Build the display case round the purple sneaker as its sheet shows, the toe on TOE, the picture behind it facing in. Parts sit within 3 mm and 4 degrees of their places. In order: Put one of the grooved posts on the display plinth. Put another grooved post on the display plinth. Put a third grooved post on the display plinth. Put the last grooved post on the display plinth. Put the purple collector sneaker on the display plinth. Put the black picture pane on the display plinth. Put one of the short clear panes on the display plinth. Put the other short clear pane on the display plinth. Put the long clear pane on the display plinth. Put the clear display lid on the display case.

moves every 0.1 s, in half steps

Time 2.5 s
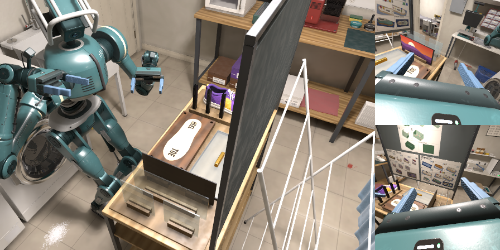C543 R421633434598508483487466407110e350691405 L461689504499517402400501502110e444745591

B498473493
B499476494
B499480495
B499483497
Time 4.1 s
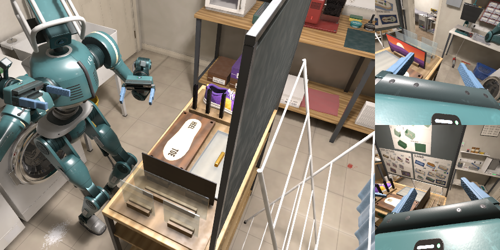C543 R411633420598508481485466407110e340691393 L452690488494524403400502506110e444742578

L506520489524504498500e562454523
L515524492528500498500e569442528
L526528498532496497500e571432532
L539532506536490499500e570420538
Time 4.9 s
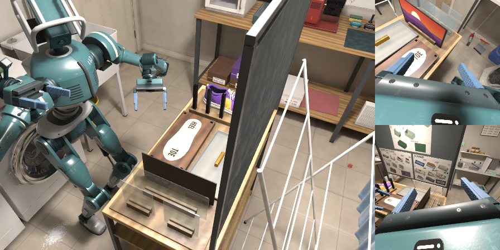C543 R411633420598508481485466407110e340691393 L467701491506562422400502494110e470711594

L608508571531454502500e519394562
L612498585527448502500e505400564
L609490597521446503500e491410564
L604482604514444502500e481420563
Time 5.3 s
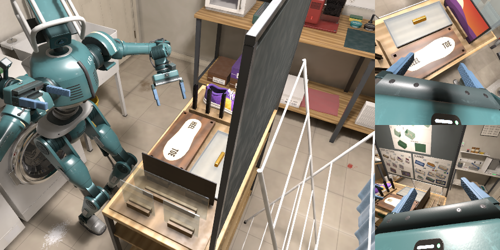C543 R411632420598508481485466407110e340691393 L492701509530578445410504457110e471690607

L595476609510444502500e474432558
L583472609507444503500e470440555
L568472605501448504500e467454549
L555476597499454504500e467468547
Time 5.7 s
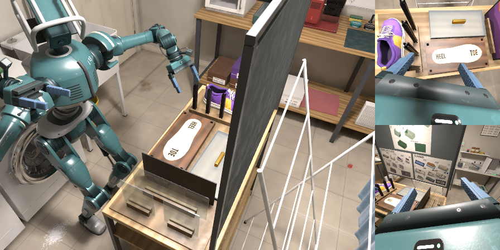C543 R411632420598508481485466407110e340691393 L508697529545581462430505428110e465678619

Re504500499 L543480587497462505500e469476537
L533484570496470503500e472482528
L522488551496476501500e479490521
L513492532498484500500e488494512
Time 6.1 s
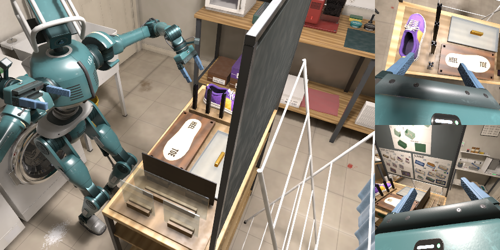C543 R411633420598508481485466407110e340691393 L516692547551581473453500412110e459674626

L506496515
hold
L500500500
hold
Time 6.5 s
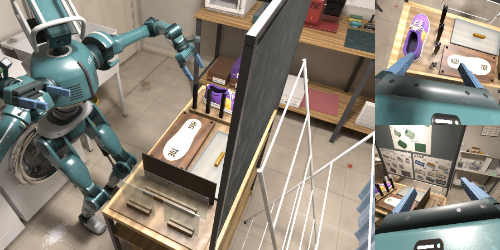C543 R411633420598508481485466407110e340691393 L517692549552581474455500410110e458674626

L498500500500500500460
L500510498500500500460
L502526498500500500460
L506540497500500500460
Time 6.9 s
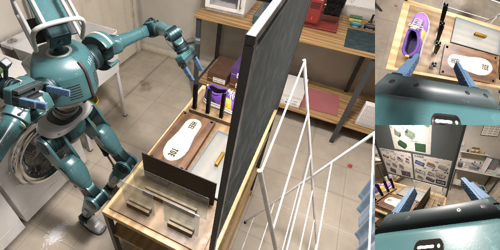C543 R411633420598508481485466407110e340691393 L517695548552581474455500410082e458674627

L506546499500500500460
L506548499500500500468
L504548499
L504548497
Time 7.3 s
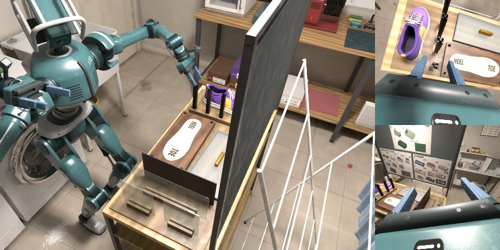C543 R411633420598508481485466407110e340691393 L519704548552581474456500410051e457676628

L504546497
L506546497
L506548497
L506544497
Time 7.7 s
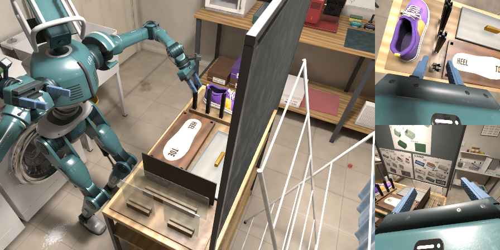C543 R411633420598508481485466407110e340691393 L520715547552581474456500410046e457678628

L504538497
L502526498
L500514500
L500506500
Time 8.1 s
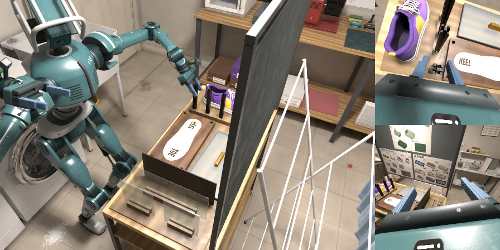C543 R411633420598508481485466407110e340691393 L520720547552581474456500410046e457679628

hold
hold
L500500500500500500460
L500500500500500500460
L500500500500500500460
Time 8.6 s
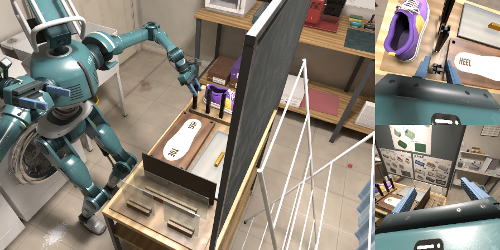C543 R411633420598508481485466407110e340691393 L520720547552581474456500410034e457680628

L500500500500500500466
hold
hold
hold
hold
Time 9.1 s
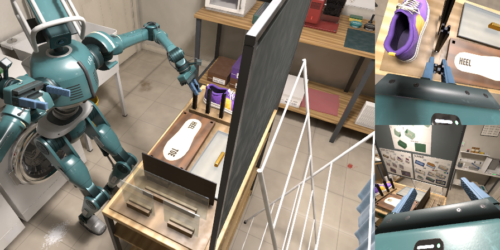C543 R411633420598508481485466407110e340691393 L520720547552581474456500410018e457680628

L500480500
L500458500
L500434500
L497424496
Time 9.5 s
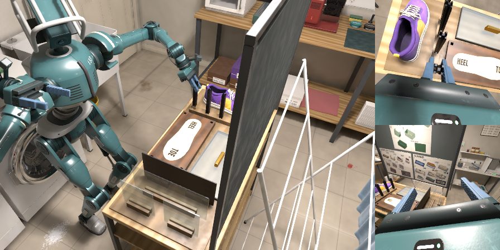C543 R411633420598508481485466407110e340691393 L520713547552581474456500410018e457678627

L486424476e521482481
Re494500501 L472436449e533482465
L459460425500500500500e543486449
L451484414
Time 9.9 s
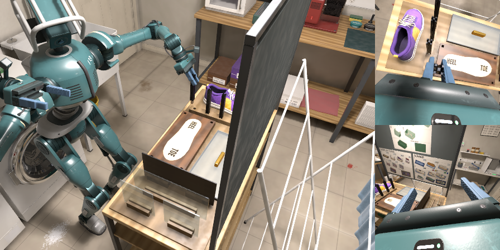C543 R411633420598508481485466407110e340691393 L515700538552581474456500410018e463675621

L448496409
L448498409
L448500409
L446500409
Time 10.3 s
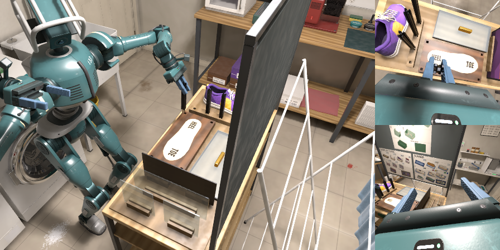C543 R411632420598508481485466407110e339691393 L504699519552582474456500410018e473675606

L446500409e537488408
L446500409e530482405
L446500409498500502500
L446500409
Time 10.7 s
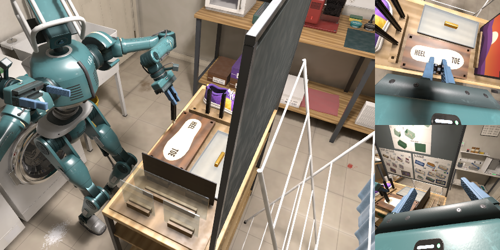C543 R411633420598508481485466407110e339691393 L493700500551582474456499410018e480672586

L448498409
L448498409
L446498409
L446500409
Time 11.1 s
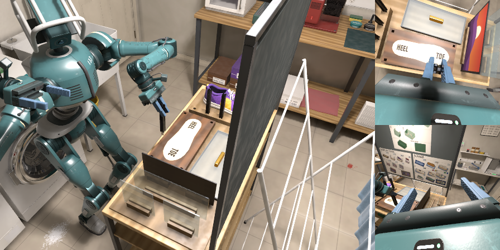C543 R411633420598508481485466407110e339691393 L483699483551582474456499410018e481670563

L449502413
L454504422
L465508440
L478512463
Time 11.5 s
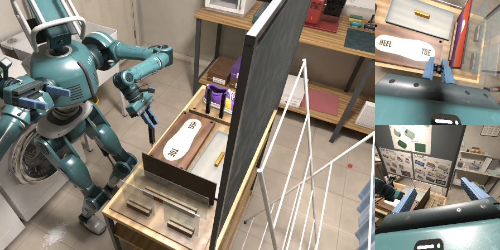C543 R411633420598508481485466407110e339691393 L473700464551582474456499410018e477669545

L489512483
L497510494
L500508498
L500506500
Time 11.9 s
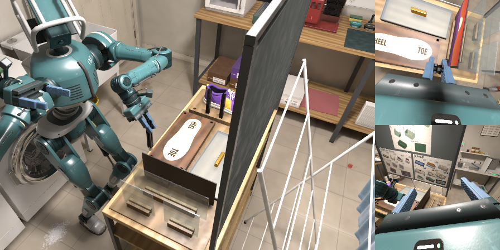C543 R411633420598508481485466407110e339691393 L471702462551582474456499410018e477670543

L500504500
L500504502
L500504502
L500504500
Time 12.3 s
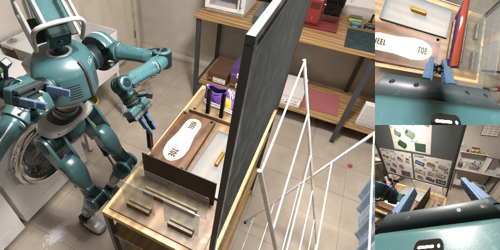C543 R411633420598508481485466407110e339691393 L471704462551582474456499410018e477671543

hold
hold
hold
L500502500
L500506500
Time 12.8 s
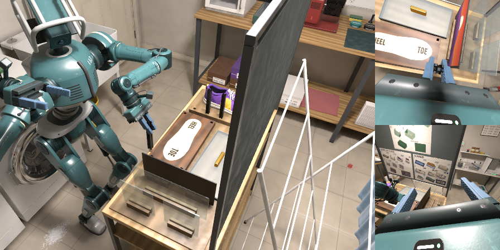C543 R411633420598508481485466407110e339691393 L471704462551582474456499410018e477671543

L498512502
L498512502
L500512500
L500510500
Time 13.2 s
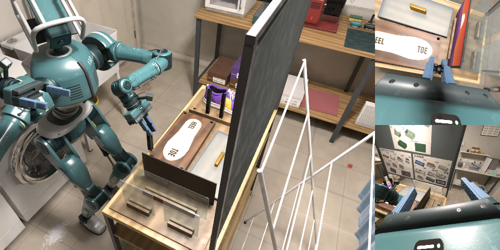C543 R411633420598508481485466407110e339691393 L471707462551582474456499410018e477672543

L500512500
L500512500
L500512500
L500510500
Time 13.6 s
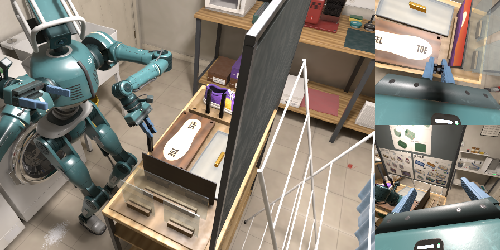C543 R411633420598508481485466407110e339691393 L471709462551582474456499410018e477674543

L500510500
L500512500
L500512500
L498512500
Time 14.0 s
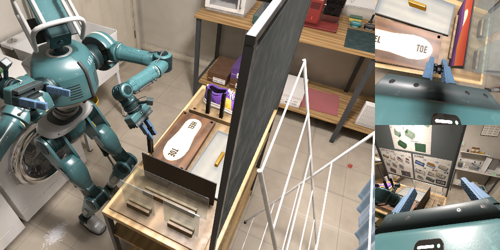C543 R411633420598508481485466407110e339691393 L471712462551582474456499410018e477675543

L498512500
L500512500
L500510500
L500512500
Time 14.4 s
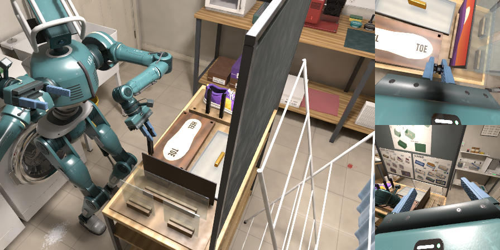C543 R411633420598508481485466407110e339691393 L471714462551582474456499410018e477676544

L500512500
L500512500
L500510500
L500510500
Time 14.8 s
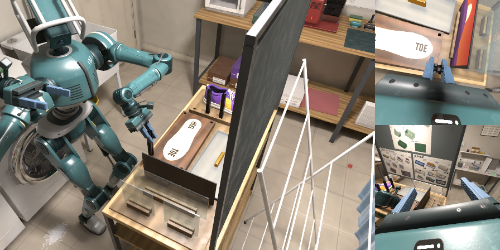C543 R411633420598508481485466407110e339691393 L471717462551582474456499410018e477678544

L500512500
L500512500
hold
hold
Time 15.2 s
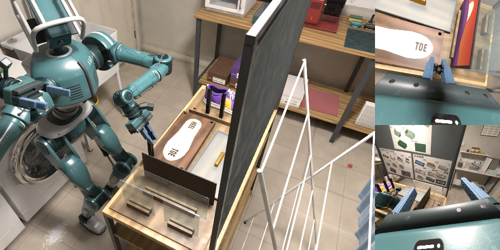C543 R411632420598508481485466407110e339691393 L471719462551582474456499410018e477679544

L500500500500500500514
hold
hold
hold
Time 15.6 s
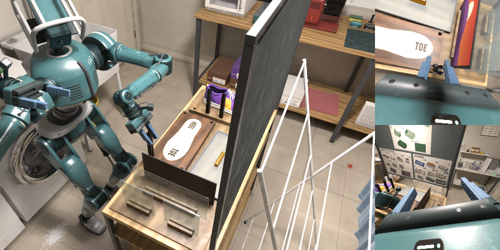C543 R411633420598508481485466407110e339691393 L471719462551582474456499410032e477679544

hold
hold
L498478502500500500514
L496454503
L495426507
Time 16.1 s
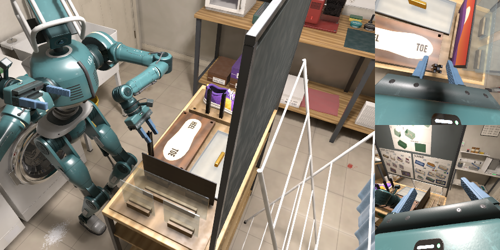C543 R411633420598508481485466407110e339691393 L471712463551582474456499410046e477677544

L498410512
L517412534
L538428555500500498500
L557458572
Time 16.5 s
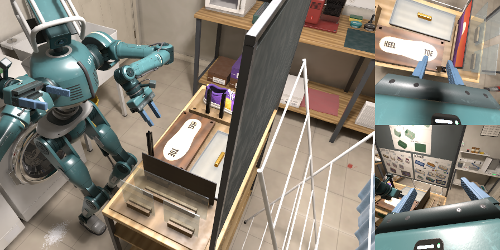C543 R411633420598508481485466407110e339691393 L476696471552581473455499411046e479668550

L567482581500500498500e519492598
L569498585500500498500e514502605
L571500585499500496500
L571500585
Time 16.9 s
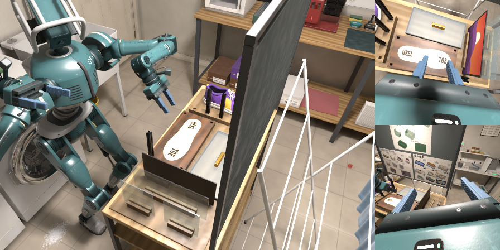C543 R411632420598508481485466407110e339691393 L490695489553580473455499411046e482669571

L571500585500500498500
L569500585497500496500
L571500587
L571500585
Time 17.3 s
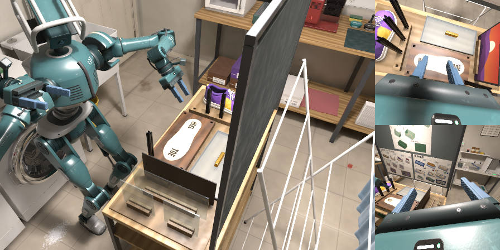C543 R411632420598508481485466407110e339691393 L505694507555579472455499411046e479672592

L571500585500500498500
L571500585499500496500
L571498585e466502570
L571500585499498496500
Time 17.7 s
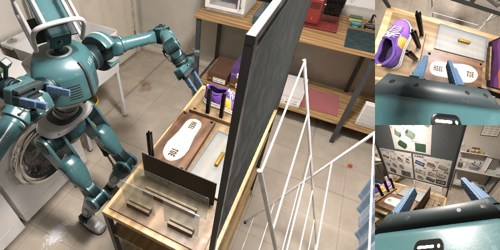C543 R411632421598508481485466407110e339691393 L520694524556578471455499411046e472674608

L569506583
L565520573499500496500
L557536558
L544556536
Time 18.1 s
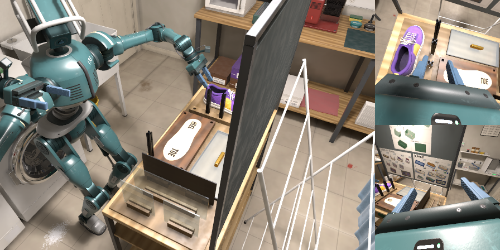C543 R411633421598508481485466407110e340691393 L532700538558576471455500411046e466676618

L531568516
L521574503
L514572496
L511562494
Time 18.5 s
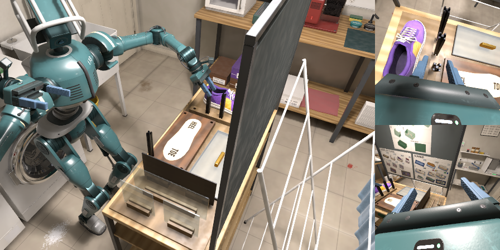C543 R411633420598508481485466407110e340691393 L537715539558576471455500411046e465681618

L507546495
L504526497
L500512500
L500504500
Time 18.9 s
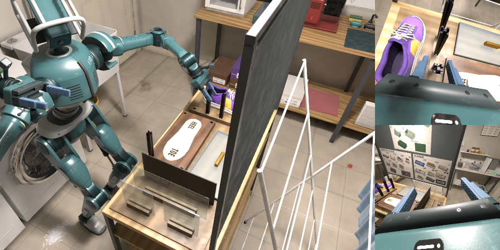C543 R411633420598508481485466407110e340691393 L538720538558576471455500411046e466683618

hold
hold
hold
L500498500498500500460
L500498500498500500460
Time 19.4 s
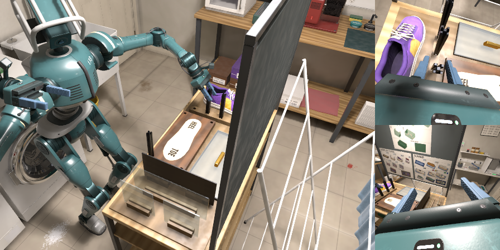C543 R411633420598508481485466407110e340691393 L538720538558576470455499411037e465683618

L500500500500500500460
hold
hold
hold
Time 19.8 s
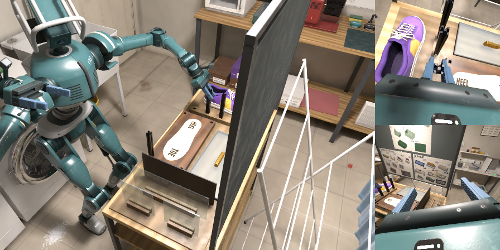C543 R411633420598508481485466407110e340691393 L538720538558576471455500411018e465683618

hold
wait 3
L500480500
L500458500
L500434500e505476495
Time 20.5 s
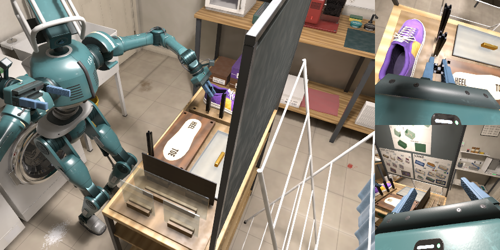C543 R411633420598508481485466407110e340691393 L538714538558576471455500411018e466682618

L499424496
L492424473
L480436444
L472460419
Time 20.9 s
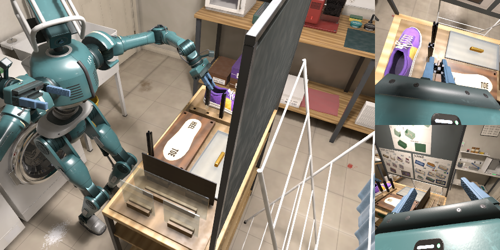C543 R411633420598508481485466407110e340691393 L535700531558576471455499411018e469677613

L468482406
L465496400e538494430
L463500398e534492426
L463500400e529492421
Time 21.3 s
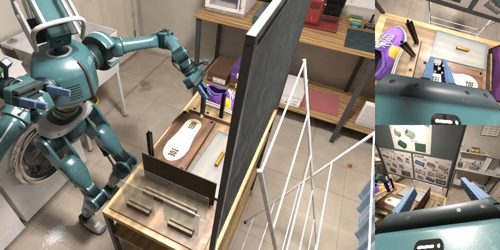C543 R411632420598508481485466407110e340691393 L528699510558576471455500411018e477676599

L465500400e526496415
L465500400e521494412
L463500398
L463498400
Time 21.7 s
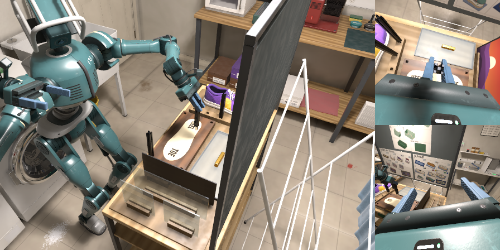C543 R411633420598508481485466407110e340691393 L520699489558576471455499411018e481675580

L465500400
L465500400
L463500400
L463498402
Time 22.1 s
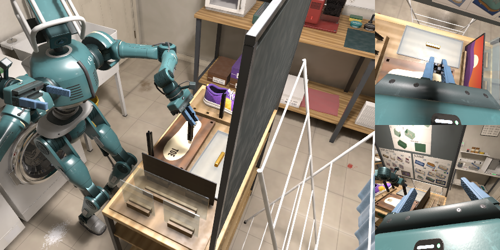C543 R411633420598508481485466407110e340691393 L513699468557577471455500411018e481674560

L465498402498500500500
L466502404
L469504414
L476508435
